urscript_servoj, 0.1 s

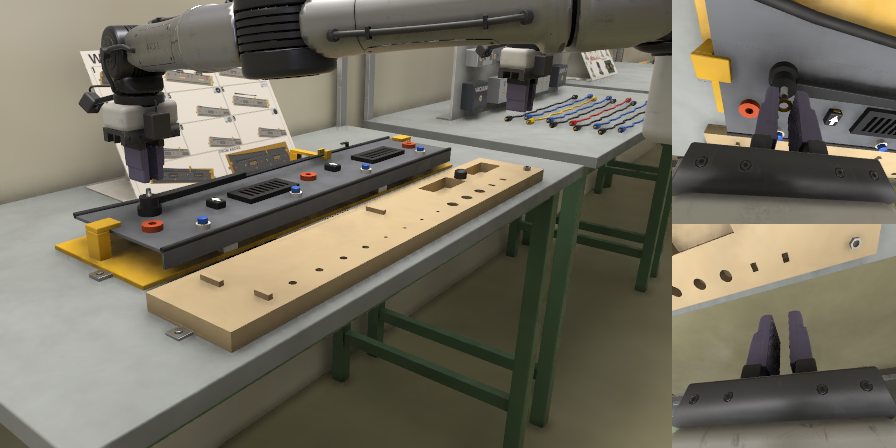R joints 77 55 -80 123 84 -94 67, 430 -240 154, 0 0 -100, 0 -100 0, 13. L joints 82 33 -90 41 89 -82 12, 691 403 90, 0 0 -100, 9 -100 0, 14. Torso joints 372. Base. Camera -137 873 344, 64 -69 -34, -73 -69 2
servoj([1.3512, 0.9686, -1.3875, 2.1457, 1.4683, -1.6402, 1.1631]) # right
rq_move(220) # right
servoj([1.4327, 0.5797, -1.5723, 0.7070, 1.5540, -1.4338, 0.2154]) # left
rq_move(218) # left
set_torso([0.372])
set_base([0.000, 0.000, 0.0000])

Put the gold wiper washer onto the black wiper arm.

servoj([1.3507, 0.9693, -1.3875, 2.1466, 1.4685, -1.6400, 1.1636]) # right
servoj([1.4187, 0.5772, -1.5701, 0.7007, 1.5508, -1.4218, 0.2122]) # left
rq_move(255) # left
set_base([0.000, 0.000, -0.0001])
